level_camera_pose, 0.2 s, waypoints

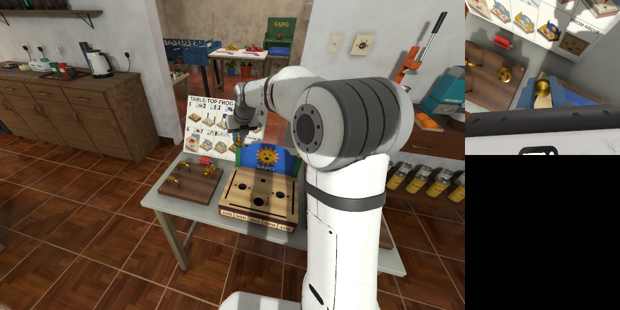R 24 415 614, -9 94 34, 97 1 24, 23. Base. Camera 603, 0 63 77, 100 0 0
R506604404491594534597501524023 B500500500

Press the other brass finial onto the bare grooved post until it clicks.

R506606403491594534597501524000
